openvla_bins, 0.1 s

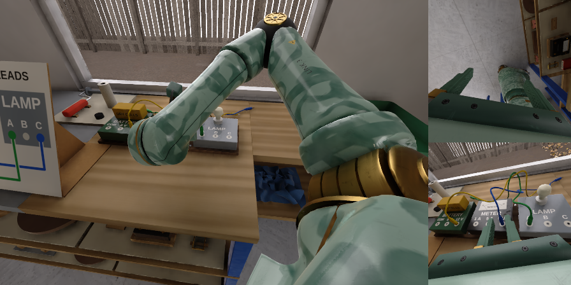R -105 -50 465, -10 -23 97, 99 -6 9, 23. L -441 222 20, 5 78 63, 62 -52 59, 110. Base. Head -52 41. Camera 365, 0 -76 -65

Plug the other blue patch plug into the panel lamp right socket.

128 125 124 127 128 128 54 128 128 128 128 128 128 255 128 128 128 128 128
